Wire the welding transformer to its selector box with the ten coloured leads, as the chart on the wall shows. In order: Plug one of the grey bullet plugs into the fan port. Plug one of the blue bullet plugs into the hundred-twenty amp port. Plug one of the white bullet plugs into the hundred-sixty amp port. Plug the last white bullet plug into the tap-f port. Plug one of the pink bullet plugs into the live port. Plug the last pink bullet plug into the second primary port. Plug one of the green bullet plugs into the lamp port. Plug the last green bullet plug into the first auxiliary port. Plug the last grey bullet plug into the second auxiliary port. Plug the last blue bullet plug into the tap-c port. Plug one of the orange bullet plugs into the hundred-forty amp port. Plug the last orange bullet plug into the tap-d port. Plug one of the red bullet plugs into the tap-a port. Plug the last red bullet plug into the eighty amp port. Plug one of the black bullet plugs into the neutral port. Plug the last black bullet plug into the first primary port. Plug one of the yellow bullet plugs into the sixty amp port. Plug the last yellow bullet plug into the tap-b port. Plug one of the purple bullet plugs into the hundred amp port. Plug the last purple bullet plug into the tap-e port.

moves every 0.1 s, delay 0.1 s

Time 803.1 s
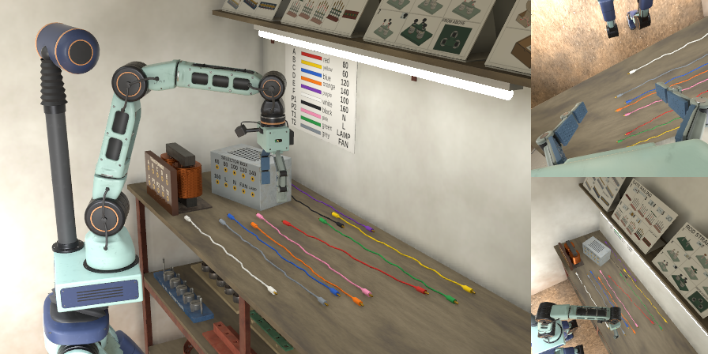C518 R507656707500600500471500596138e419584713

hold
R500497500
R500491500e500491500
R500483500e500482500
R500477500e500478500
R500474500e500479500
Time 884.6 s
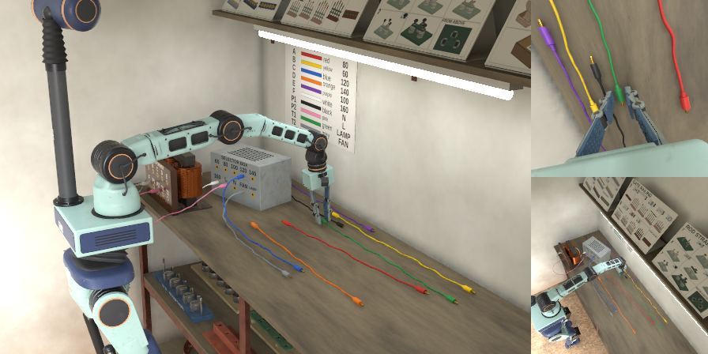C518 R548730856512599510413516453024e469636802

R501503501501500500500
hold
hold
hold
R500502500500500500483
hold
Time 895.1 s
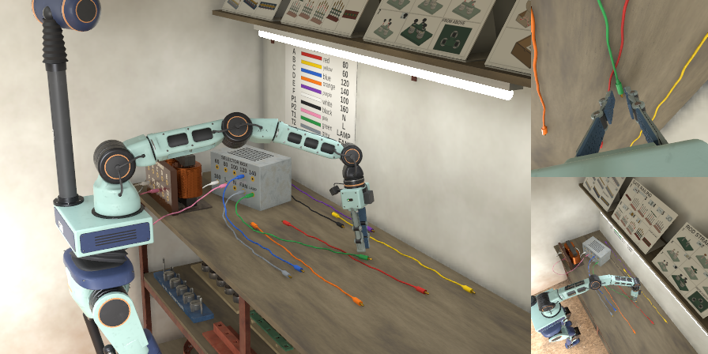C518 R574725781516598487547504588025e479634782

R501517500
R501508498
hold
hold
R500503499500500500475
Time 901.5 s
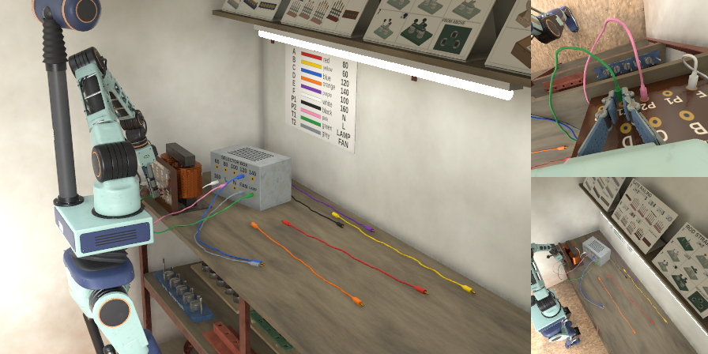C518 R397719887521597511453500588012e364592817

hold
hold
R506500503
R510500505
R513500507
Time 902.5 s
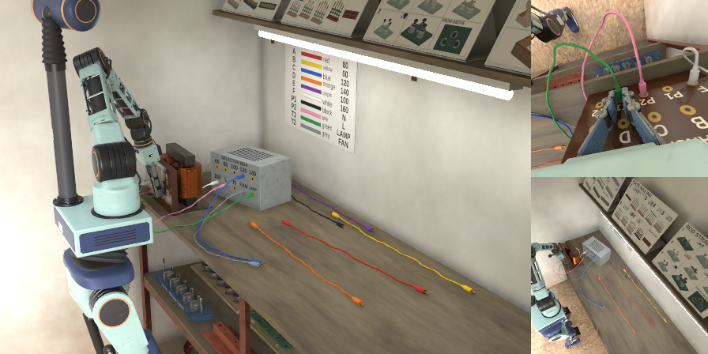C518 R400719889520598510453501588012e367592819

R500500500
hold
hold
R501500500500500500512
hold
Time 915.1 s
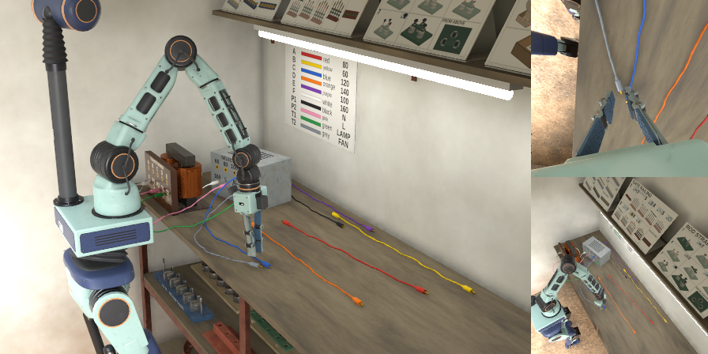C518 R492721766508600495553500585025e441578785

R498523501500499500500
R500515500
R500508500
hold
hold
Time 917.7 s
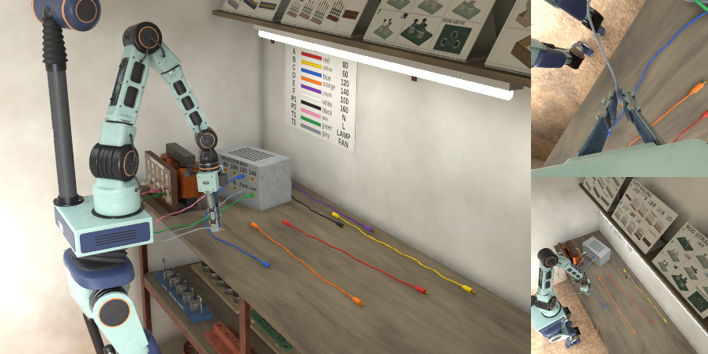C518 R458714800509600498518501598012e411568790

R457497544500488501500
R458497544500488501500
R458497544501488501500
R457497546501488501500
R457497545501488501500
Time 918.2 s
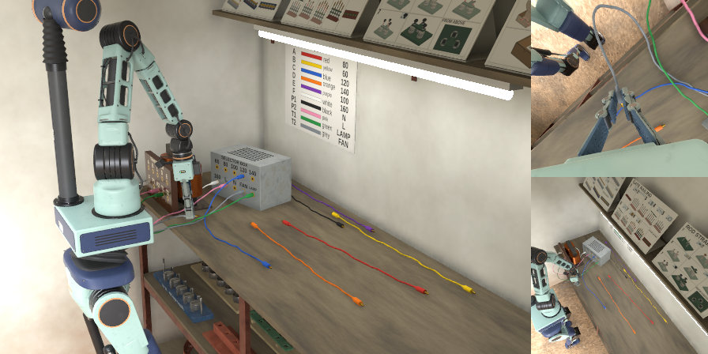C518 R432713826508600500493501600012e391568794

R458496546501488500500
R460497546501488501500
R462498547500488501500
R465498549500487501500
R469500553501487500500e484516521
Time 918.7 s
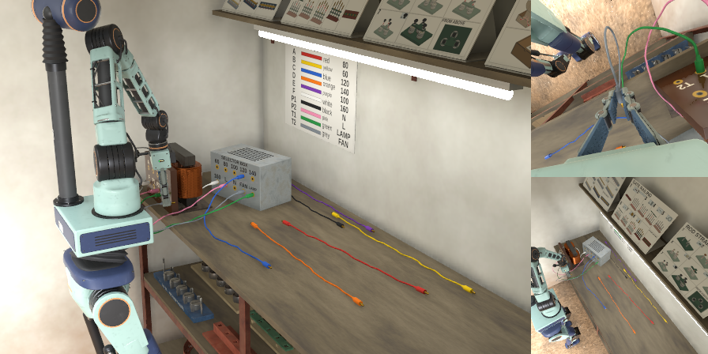C518 R412711848508600501473501596012e382572799

R475504552501488500500e487519524
R484512544501490501500e494521526
R494519532501493501500
R501519518
R503514507501499500500
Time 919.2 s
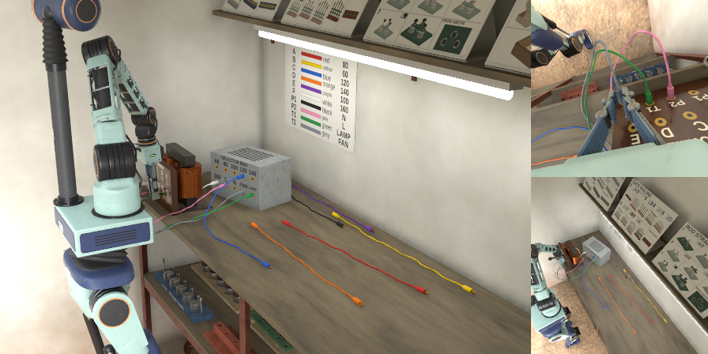C518 R400717874507600502454501589012e376584814

R503507501501499500500
R502503500
hold
hold
hold
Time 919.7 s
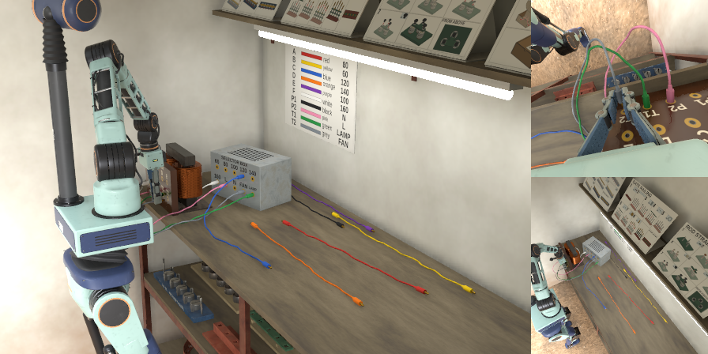C518 R400720875507600504453500588012e377585816

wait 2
R503499502
R505498504
R506498504
R505499503
R505500502
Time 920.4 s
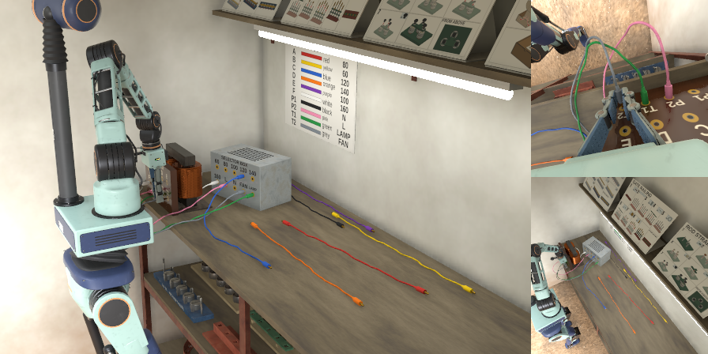C518 R402719876507600504453500588012e378586816

R505500502
hold
R502500501
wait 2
R505500503
R509500505
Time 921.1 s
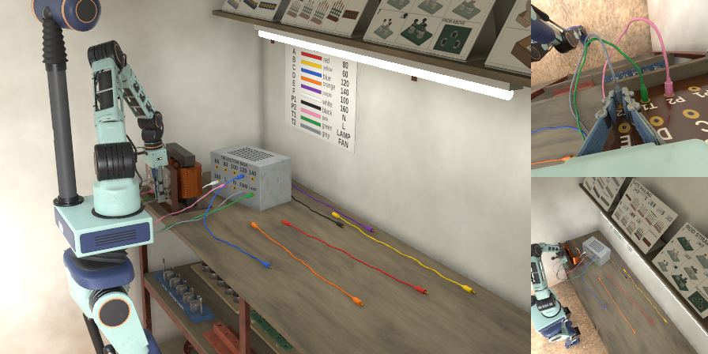C518 R404719877507600503453500588012e379586817

R513500507
R514500507501500499500
R512500506
R509500505
R505500503
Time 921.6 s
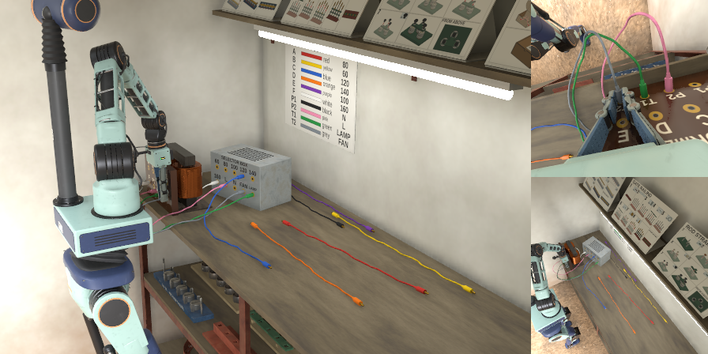C518 R406719878506600503452501588012e381587818

R501500501
R500500500
hold
hold
R501500500500500500512
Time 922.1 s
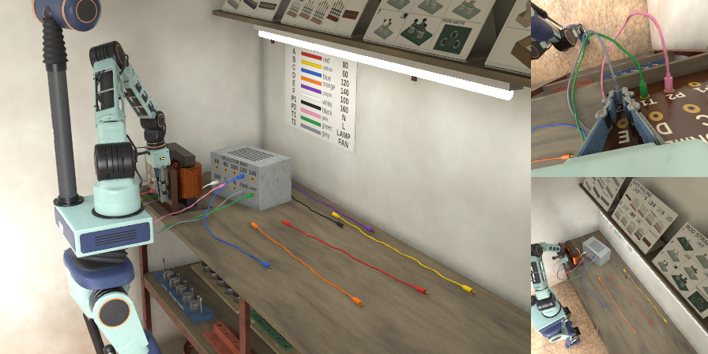C518 R406719878507600504453500588012e380586817

hold
hold
hold
R499500500
hold
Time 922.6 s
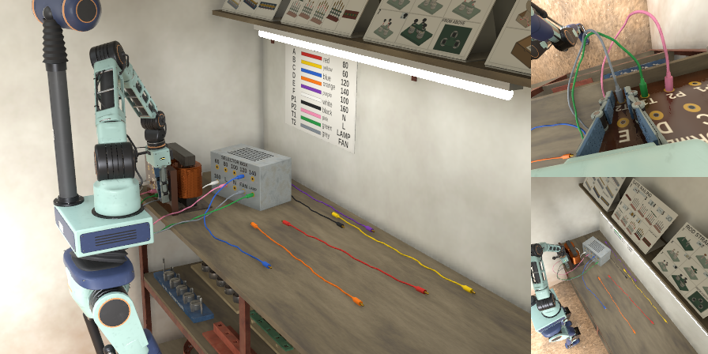C518 R406719878507600504453500588025e380586817

hold
hold
R497494499
R495488496
R493481486500502500500
R495478475500506500500
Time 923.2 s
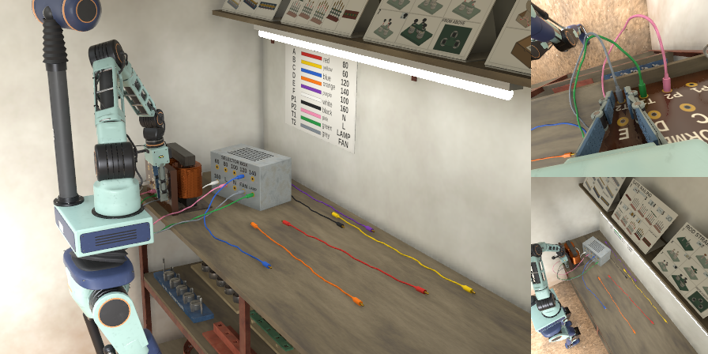C518 R405716876507600504453500588025e379583813

R503485459500510500500
R514496447500514500500
R524501442500517500500
R530501444499518500500
R535502447499518500500
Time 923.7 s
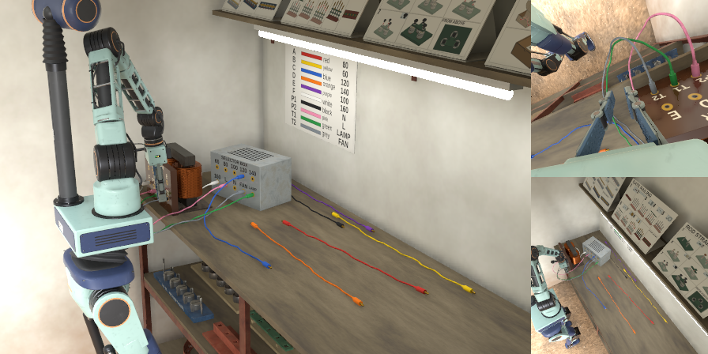C518 R410711855508600503471499596025e381573801

R540502451499517500500e515492489
R543502454499517500500
R545502456499518500500
R546502457499518500500
R546502456499518499500
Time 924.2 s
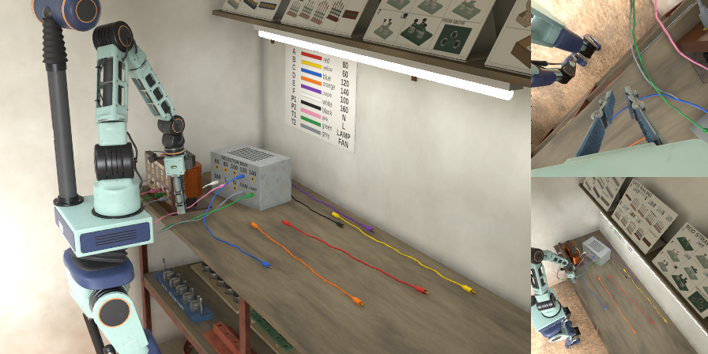C518 R434712826508600500508499600025e394568794

R545503456499518499500
R546502456499517499500
R546502457499517499500
R546502457500517499500
R546503457500517499500
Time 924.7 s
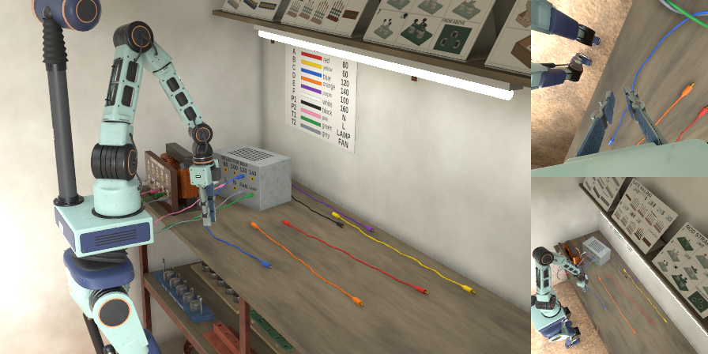C518 R460713802507600497540500592025e411569792

R546502457499517499500
R545502457499518500500
R546502457499518500500e534514503
R544503458499516499500e534516502
R542504460499516499500e535517499
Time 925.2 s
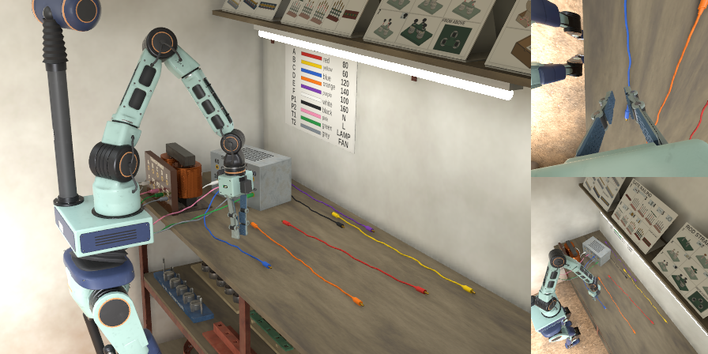C518 R485714779505600494568500574025e430576793

R537506465500514499500e532517497
R531507471500511499500
R519507482500507499500
R509506490499504499500
R504504496
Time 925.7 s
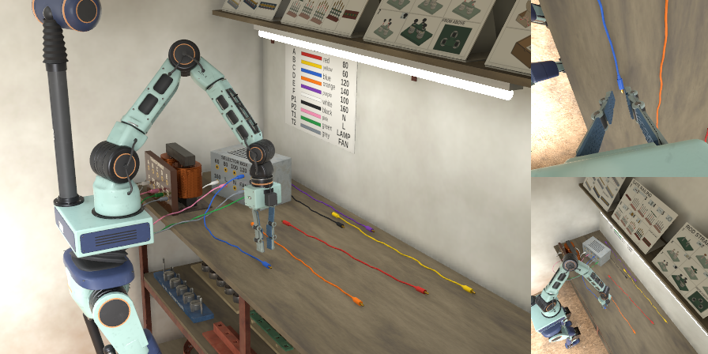C518 R501718764504600494581500558025e443583791

R502502499
hold
R500500500
hold
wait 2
R498505503501501500500
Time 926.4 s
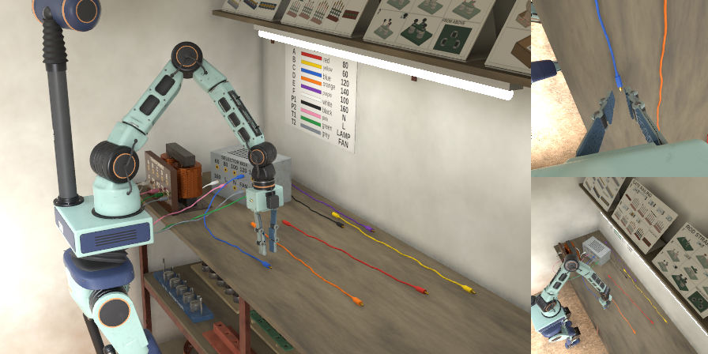C518 R502719763505600493582500558025e443584792

R497512507
R496522508500502500500
R497527508500502500500
R498524504
R500516500
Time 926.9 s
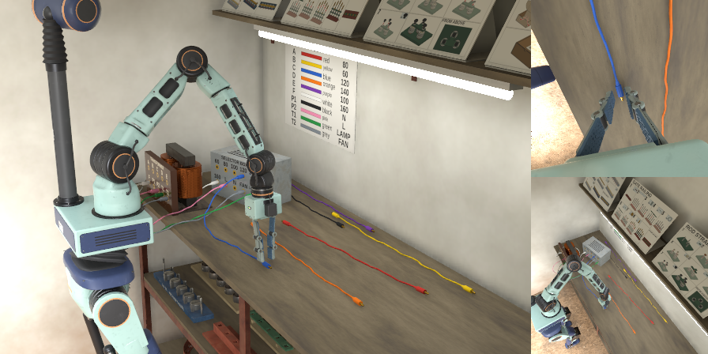C518 R500727767505600493583500555025e447588793

R500508500
hold
R500501501500500500490
R500501501500500500490
R500501501500500500490
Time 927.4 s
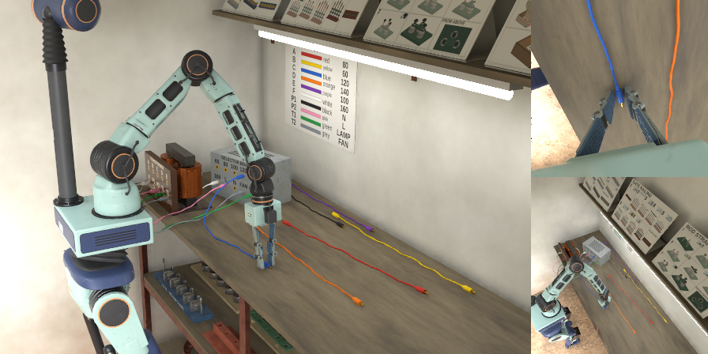C518 R500731767505600493583500555024e450590793

R500501500500500500482
hold
hold
hold
hold
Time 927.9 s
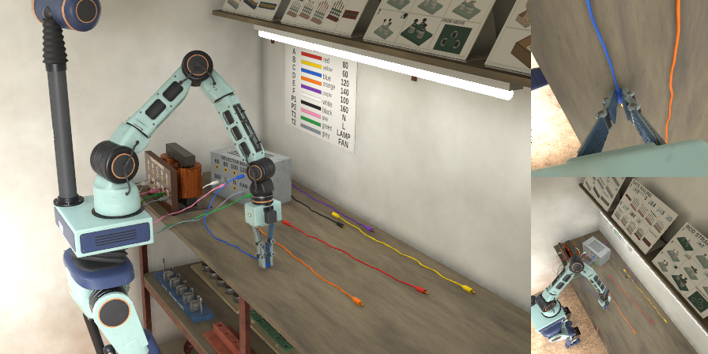C518 R500731767505600493583500555012e450590793

hold
hold
R500494500500499500500
R499485501500497500500
R494472506500494500500
R486464513500491500500
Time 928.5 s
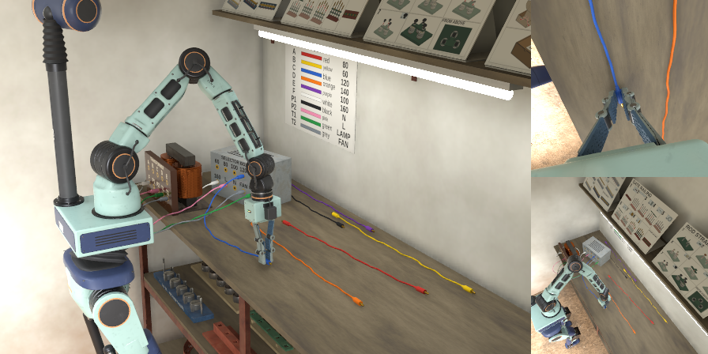C518 R500727767505600493581500558012e448588793

R473468526500488500500
R460479537500485501500
R453488543499484501500
R451492545500485501500
R452494545500486501500e459487505
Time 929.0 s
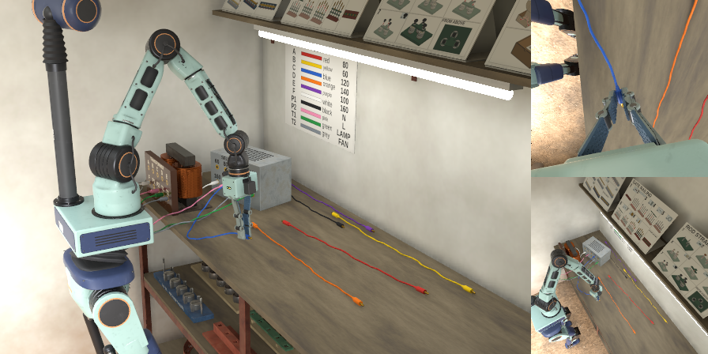C518 R478714787507600495562500578012e421573793

R453495545500486501500e460489503
R452495545500485501500e462491500
R452494544501485501500e464492497
R452494544501485501500
R452494546501485501500
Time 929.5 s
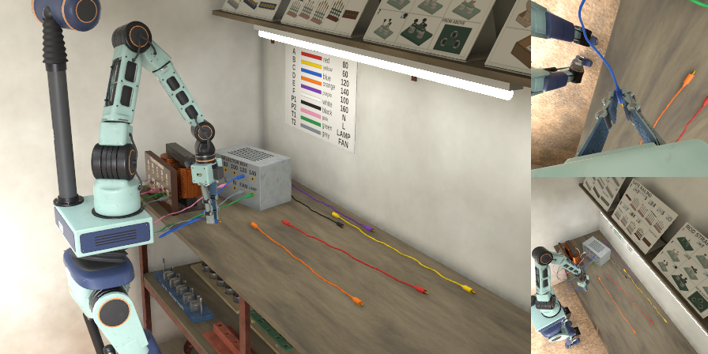C518 R452710811508600497538500592012e400568793

R451493546500485501500
R452493545500485501500
R452494545501485501500
R452494546501485501500
R455494546501485501500
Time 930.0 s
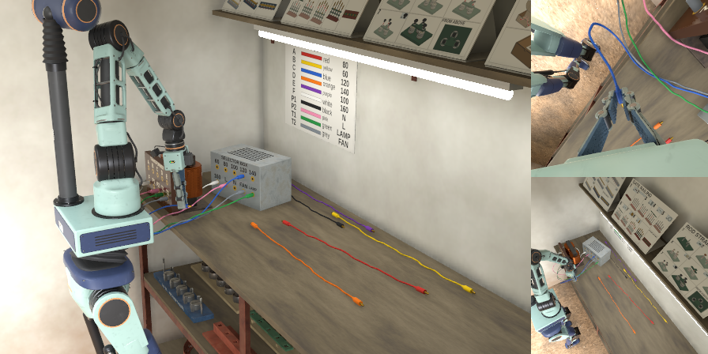C518 R425707835509600499510500599012e385568793

R457494548500485501500
R459494550500485500500e479510514
R462493553501485500500e481512516
R465493556501484501500e485515519
R469494557501484501500
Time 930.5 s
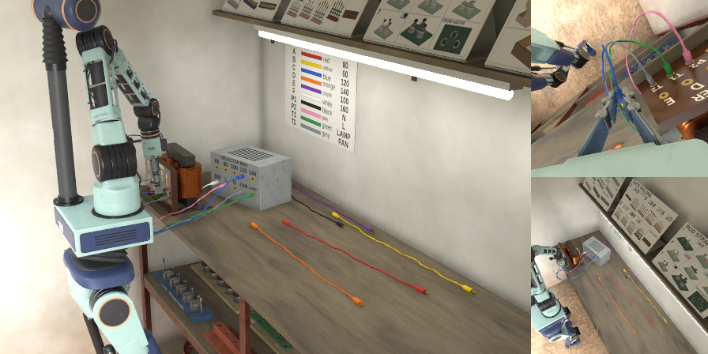C518 R402703863508600501482500598012e375574801

R471495560501484501500
R474496558501485500500
R479498553501486500500
R485501546501488501500
R493504531501492501500
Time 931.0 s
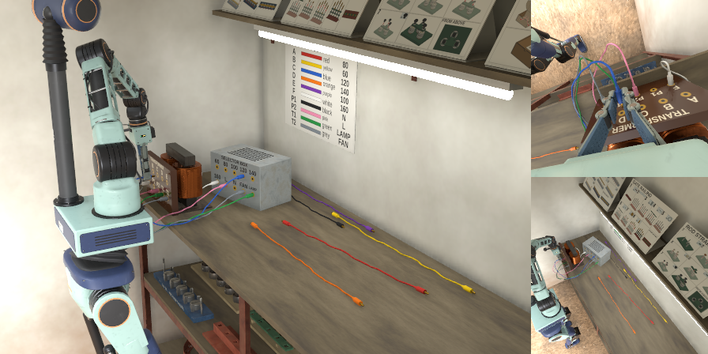C518 R388702892508600503456501590012e371587815

R500506516
R502504506501499500500
R502502503
hold
hold
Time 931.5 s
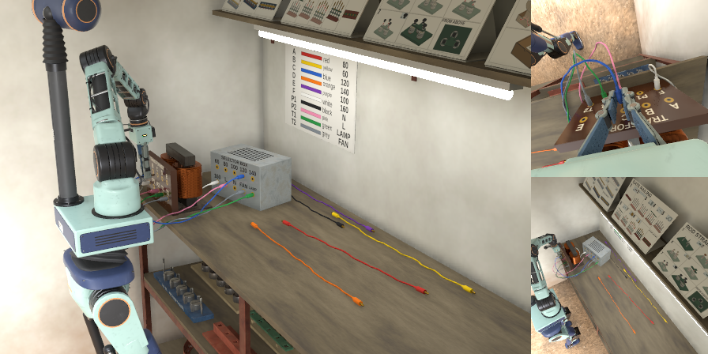C518 R389704897507600504453500588012e372590819

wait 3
R502501501
R504501502500499501500
R505501503
R506500503
R505500503
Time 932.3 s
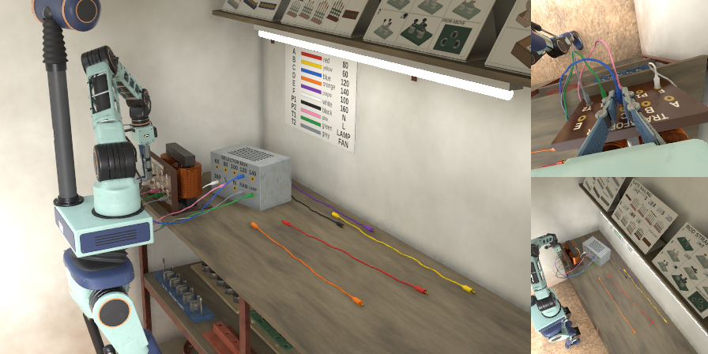C518 R390704898506600504452500588012e374591820

R505500502
hold
R502500501
hold
hold
R505500502
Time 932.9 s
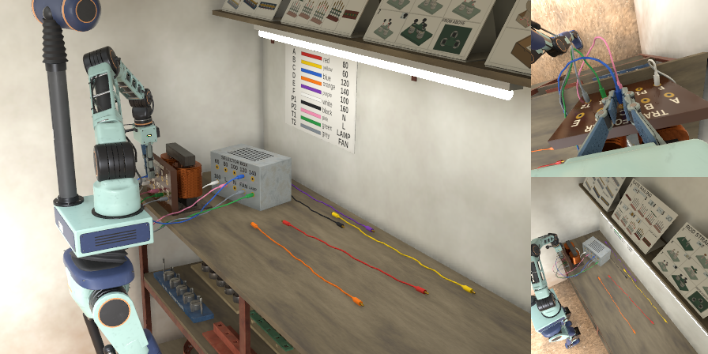C518 R392704898506600504452500588012e374591820

R509500504
R513500506
R514500507
R512500506
R509500504
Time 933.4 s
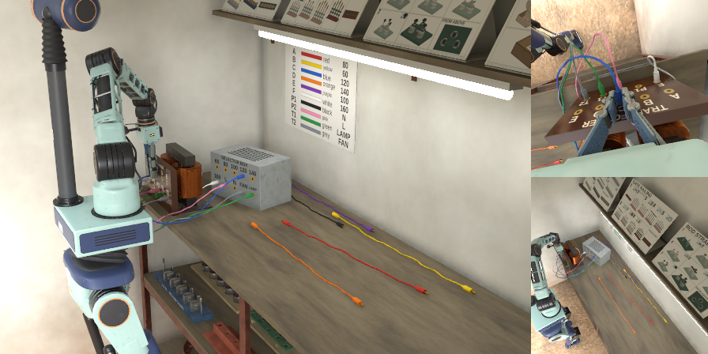C518 R394704900505600503452500588012e376593822

R505500502
R501500500
R500500499
hold
hold
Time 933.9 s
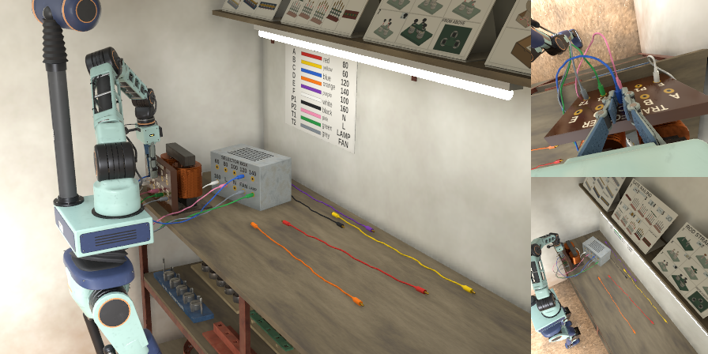C518 R394704900506600504452499588012e376592821

R501499500500500499512
hold
hold
hold
hold
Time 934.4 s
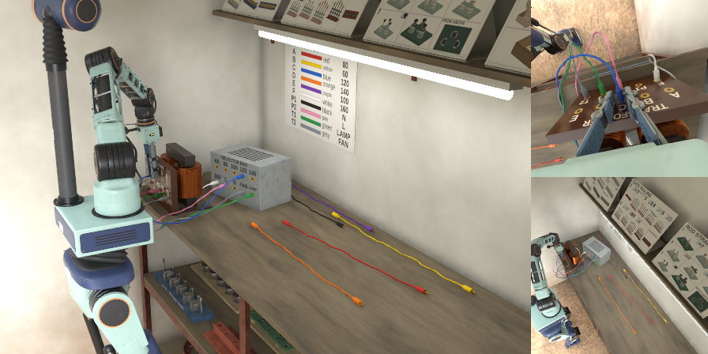C518 R394704900507600504452500588025e375592821

hold
R497495498
R494489495
R494481486500497500500
R497478474500493500500
R508485458500487500500e505468467
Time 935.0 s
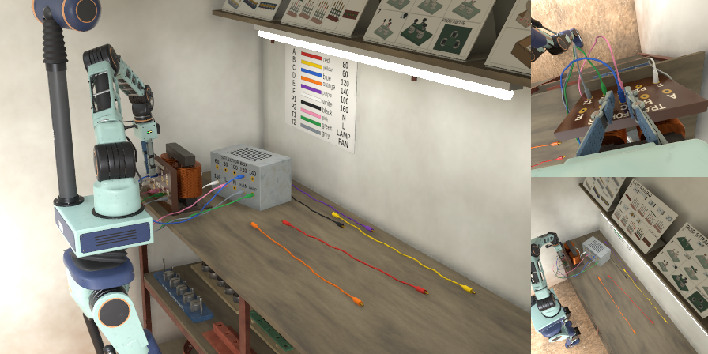C518 R392698895507600505449500586025e375585814

R517495446500483500500e512467463
R522500441499481500500e518469463
R524501441499479500500e521473463
R529503445499478500500
R535506450499477500500
